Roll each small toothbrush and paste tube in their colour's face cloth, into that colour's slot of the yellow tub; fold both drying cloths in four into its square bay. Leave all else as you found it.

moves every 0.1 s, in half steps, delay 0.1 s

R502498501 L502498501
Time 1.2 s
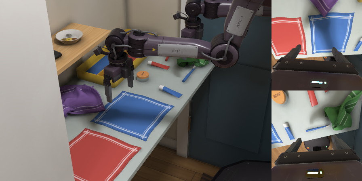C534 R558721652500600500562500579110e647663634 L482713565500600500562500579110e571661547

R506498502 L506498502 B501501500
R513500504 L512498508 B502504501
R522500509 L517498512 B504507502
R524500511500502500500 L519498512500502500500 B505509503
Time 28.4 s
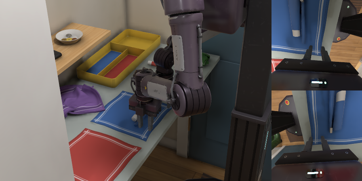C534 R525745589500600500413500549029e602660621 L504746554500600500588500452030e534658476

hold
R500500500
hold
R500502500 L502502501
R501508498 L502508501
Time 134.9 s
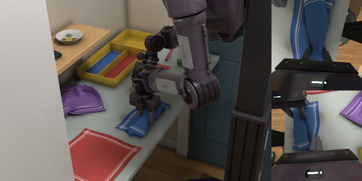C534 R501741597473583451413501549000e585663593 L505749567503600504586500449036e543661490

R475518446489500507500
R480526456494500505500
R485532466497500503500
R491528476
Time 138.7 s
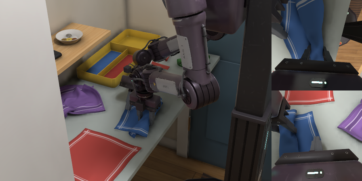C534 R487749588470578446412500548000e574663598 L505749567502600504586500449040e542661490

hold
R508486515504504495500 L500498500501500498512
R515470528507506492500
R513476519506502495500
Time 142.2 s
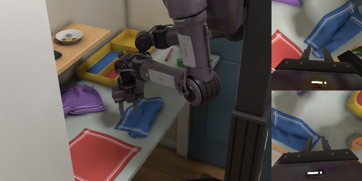C534 R501740609492599489493510599033e591663597 L488737564501600501593499536042e544662497

R504510499504534493500 L482502497497466501500
R505510497504534493500 L486506498498466499497
R503510497506534495500 L486508498500466500500e502502528
R503510497506534495500 L488510498500468500497
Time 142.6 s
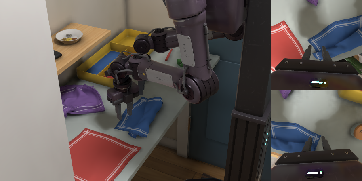C534 R502742609496600494520507598033e590664599 L484738563500600500580500559036e544663501

R504510495504532495500 L490512499500468500500
R502512494504532495500 L492516500499466502500
R502510492503530497500 L492518500499466502500
R502508494503528497500 L494520500500466500500
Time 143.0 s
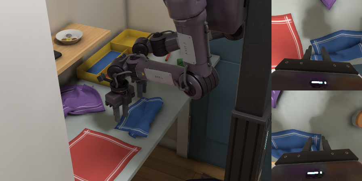C534 R502745608498600498544502590033e589664599 L481742563500600500562500578033e544663507

R504506495503522497500 L494518500500470500500
R503504499503514499500 L496516501500474500500
R503502499501508498500 L497512501500478500500e496500511
L498508499500484500500e495502503
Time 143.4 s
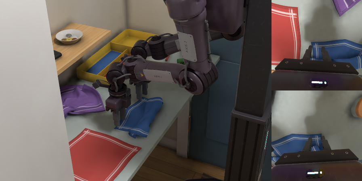C534 R502747608500600500557500582033e587664599 L480746563500600500544500590033e545662511

hold
hold
hold
hold
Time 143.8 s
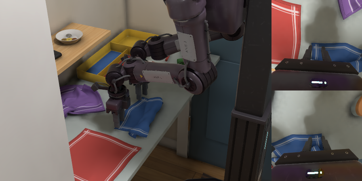C534 R502746607501600500558500582033e587664599 L479746563500600500539500592033e544663511

Le493502489
Le489502480
R501504498500498500500 L500504500500498500500
R500512494500496500500 L503510505
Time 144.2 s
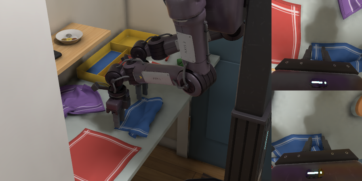C534 R502747607501600500557500582033e587664599 L479747563500600500539500592033e543663509

R500516492499496502500 L504516508500496500500
R502516492499496502500 L502518507499494502500
R502512494 L503512505
R501506498500498500500
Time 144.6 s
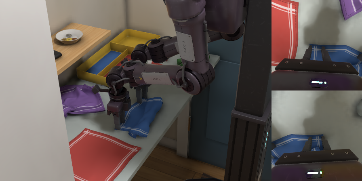C534 R502750606500600499555500584033e586664599 L480750565499600500536500593033e543663511

L503504499
hold
hold
R503504499500500500496 L503504499501500498496
hold
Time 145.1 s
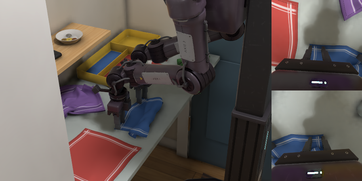C534 R502750606500600500554500584033e586664599 L480750565499600500536500593033e543663512

hold
hold
R503504499500500500496 L503504499500500500496
L503504499500500500496
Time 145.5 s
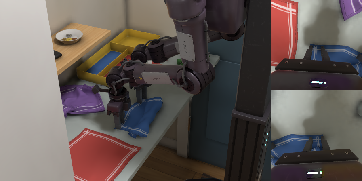C534 R502750606500600500554500584025e586664599 L480750565500600500536500593027e543663512

R503504499500500500496 L503504499500500500496
L503504497500500500496
R503504499500500500496 L503504497500500500496
L503504497500500500496
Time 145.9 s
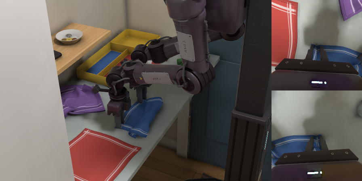C534 R502750606500600500554500584018e586664599 L480750565500600501536500593019e543663512

R504504501501500498496 L503504497500500500496
L503504497500500500496
R504504501500502500496 L503504497498500499496
L503504497498502499496
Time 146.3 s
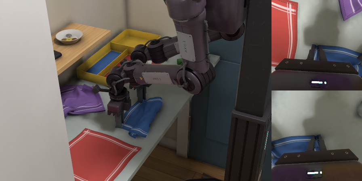C534 R502750606500600500554500584010e586664599 L480750565499600501535500594012e543663512

R504504501500500500497 L501504496500502500497
L502504494500500500500
R505504504501502498497 L502504494500498500497
hold
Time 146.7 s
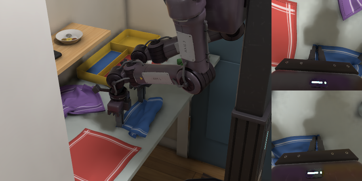C534 R501750605499600499554501584003e586664598 L480750566500600501536499593004e543663512

L499504491498500499497
hold
R505504504
R503504503503500499506 L500504494
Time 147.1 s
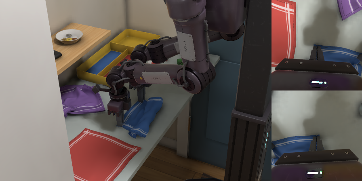C534 R501750605500600499554501584002e586664598 L480750566500600501536499593002e543663512

R503504503
R502504501 L501504496497500501506
L503504499
R501504498500502500500 L502504501
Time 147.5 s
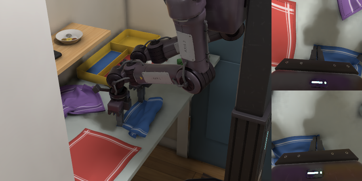C534 R501750605500600500554500584003e585664599 L480750566500600501536500593002e543663512

R499504497 L504504501
R499504496 L504504501
R499504496 L503504503
R497504495 L505504504
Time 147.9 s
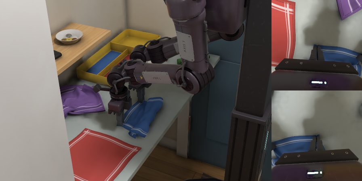C534 R501750604500600500555500584003e585664599 L480750567499600500536500593003e542663512

L505504504
R501504496
hold
hold
hold
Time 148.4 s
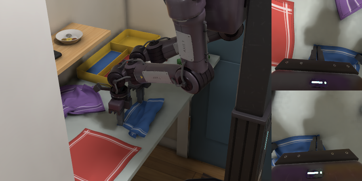C534 R500750604500600500555500584003e585664599 L481750567499600500536500593003e542663513

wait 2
R503496497501498504500 L505496497505502504500
R506488495503498511500 L508486496508504509500
R508478496505498518500 L510474495512504514500
R510472495506496523500 L513468493516506517500
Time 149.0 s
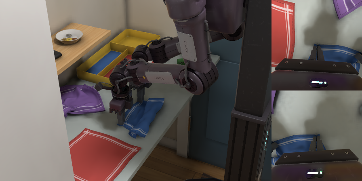C534 R501748603492600502553503585003e591664599 L482747567494600506538497592003e548662509

R513470493507494523500 L514468490516506517500
R513474493507496523500 L516472490515506519500
R515478492507496523500 L518476489515508519500
R518482491509496524500 L521480488513508519500
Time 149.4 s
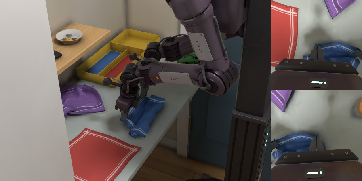C534 R504742602474596506549507587003e603662601 L485741565480596518544492590003e561657502

R521484488509496524500 L523482486512506521500
R521486488510496522500 L526484485512506521500
R523488488510496522500 L528486485513508519500
R523490486510498522500 L528488485513506519500
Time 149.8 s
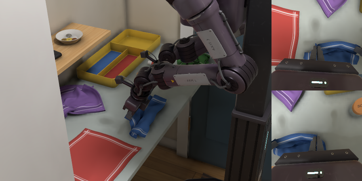C534 R508739599458590512545509589003e614658604 L490737562467590528550491586003e571651494

R523492486511498520500 L528492485512504521500
R525494487511498520500 L529496486512504521500
R525500487511500520500 L528500485511502518500
R524502484511500518500 L528504484509502518500
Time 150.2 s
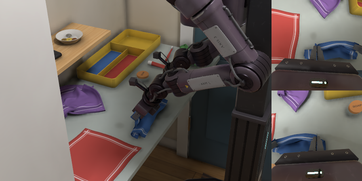C534 R513738597444581519543509590003e621655605 L496736559455582537553491584003e577644486

R523504486511500518500 L528508484509500518500
R523506486509500518500 L526510485511500518500
R523510486509500518500 L525512487511500518500
R523512488510500516500 L524514489511500518500
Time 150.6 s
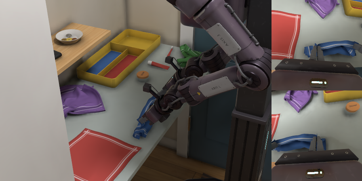C534 R519739593434571524542508590003e624653603 L502738555445572542554492584003e579640482

R518512491508500515500 L520516489510500516500
R515512492507500513500 L516516490508500515500
R513510491505500510500 L511514493505500512500
R509508492504500508500 L509510497504500508500
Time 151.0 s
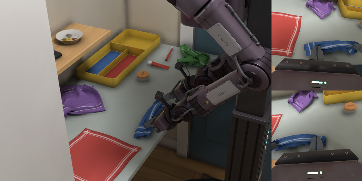C534 R522742592428563528541507591003e624653601 L506742553437562546555494583003e579641481

hold
hold
hold
L501500498
hold
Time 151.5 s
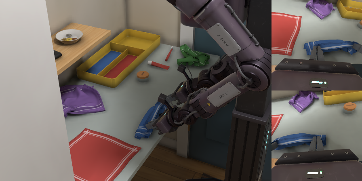C534 R523742591427562529541507591003e624653600 L507742553436561547555493583003e579641481

R499500502 L499502497
hold
R499502502
hold
hold
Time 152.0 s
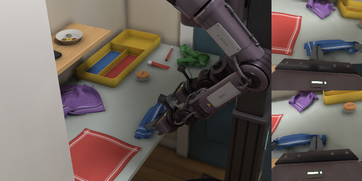C534 R523742591427562529541507591003e624653601 L507743553436561547555493583003e578641481

hold
R503502499504500508500 L503502499504502508500
R505504497508500515500 L505506497508502515500
R506506495511500520500 L508508496511500520500
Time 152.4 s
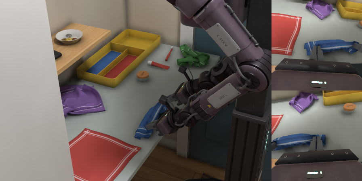C534 R523743591423557530541506591003e623653599 L507743553433556549556494583003e577642481

R508506494512500521500 L508508496512500521500
R508506496511500518500 L508506496511500518500
R503504497509500513500 L505504497507500513500
L503502499502500507500
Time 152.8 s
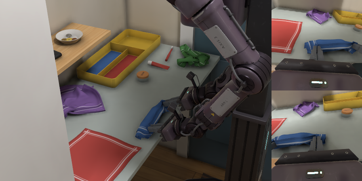C534 R525744590416543534540504592003e619655595 L509744552427542553557495582003e575644484

R502502501
hold
hold
R500500500
hold
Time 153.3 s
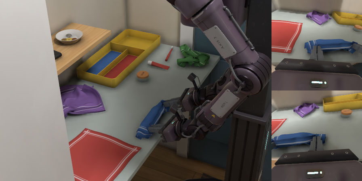C534 R525744590416543535540504592003e619655594 L509745552426542553557496582003e575645484

R500500500499500502500
L499502502
R498500499500500500500
hold
hold
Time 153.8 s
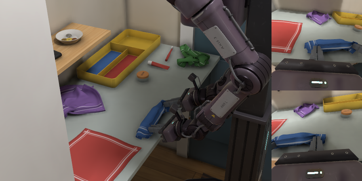C534 R525744590416542535540505592003e619655594 L509745552426542553557496582002e575645484

hold
hold
R500500500500500500528 L499500502501500498528
hold
L498500499500500500500
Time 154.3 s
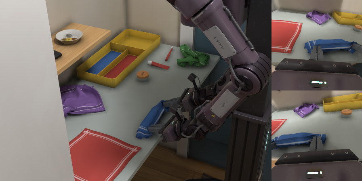C534 R525744590416542535540505592003e619655594 L509745552426542553557495582002e575645484

hold
hold
hold
hold
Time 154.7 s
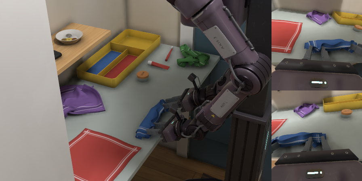C534 R525744590416542535540505592031e619655594 L509745552426542553557495582030e575645484

hold
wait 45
Re510492480
Re516484463
Re514482460
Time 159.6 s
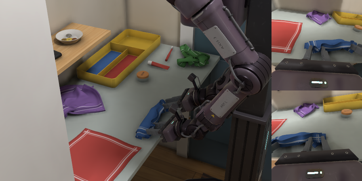C534 R525744590416542535540505592031e621653590 L509745552426542553557495582030e575645484

Re510484461
Re507484463
Re505484464
R507498498 L505496497
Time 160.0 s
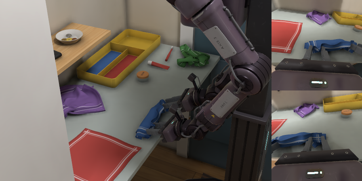C534 R525744590416542535540505591031e622650581 L509745552426542553557495582030e575645484

R512492495 L511494493
R516492495e513486491 L516492490
R516492495e512486487 L516492490
R517492493e512486487 L514492490
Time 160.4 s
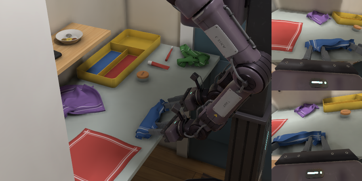C534 R528743589416542535540505592031e625647579 L512743550426542553557495582031e577643482

R512492495e512488489 L511492491
R508496496e506492494 L508494494
R503498499
hold
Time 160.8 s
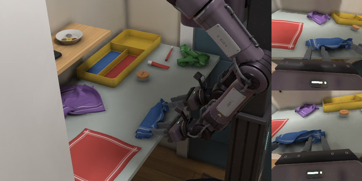C534 R530742588416542535540505592031e626645578 L514742549426542553557495582031e578641481

hold
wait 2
R499494502502496492540 L492490491493502496540
R499486504504492487540 L487476481486502491540
R501480503508490481540 L483464474481504486540
